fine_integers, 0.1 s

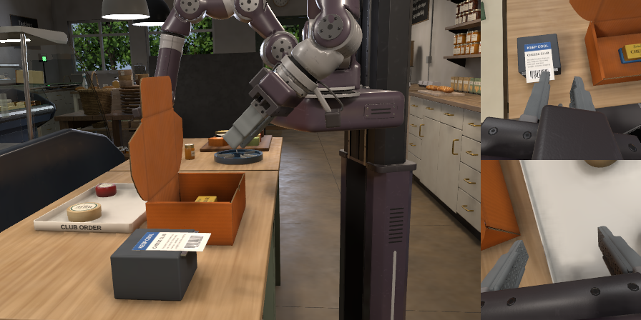R 450 -120 90, 20 53 -82, 89 -45 -8, 94. L 294 377 239, 64 -29 -71, -53 -84 -13, 30. Base. Camera 420 1082 351, -18 -96 -21, -98 19 -3
44959,-12026,8989,-23098,-13705,-6495,9400,29412,37726,23861,26884,-8478,11527,3018,0,0,0

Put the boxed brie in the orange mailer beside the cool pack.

50207,-9140,8958,-22499,-12709,-9191,9400,29388,37730,23841,26859,-8471,11543,3018,12,-16,1
